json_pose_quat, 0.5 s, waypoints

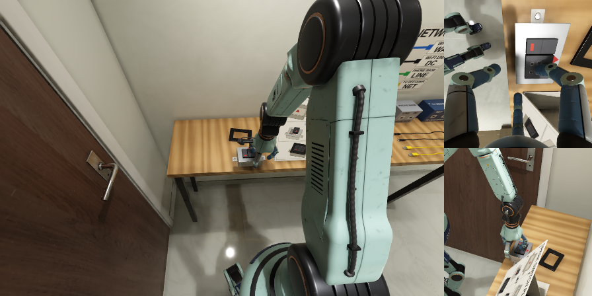R 388 -142 61, 3 0 -100, 64 -77 2, 67, tips 0 -42 147, 35 20 145, -36 21 146. Base. Camera 39 181 712, 56 -24 -79, -40 -92 0
{"arm": {"position": [0.388, -0.142, 0.061], "rotation": [0.005, 0.940, 0.342, 0.015], "gripper": 0.067, "thumb": [0.000, -0.042, 0.147], "index": [0.035, 0.020, 0.145], "middle": [-0.036, 0.021, 0.146]}, "base": [0.000, 0.000, 0.000]}

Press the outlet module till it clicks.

{"arm": {"position": [0.400, -0.145, 0.084], "rotation": [0.105, 0.859, 0.495, 0.073], "gripper": 0.111, "thumb": [0.000, -0.062, 0.147], "index": [0.056, 0.032, 0.147], "middle": [-0.053, 0.031, 0.147]}}
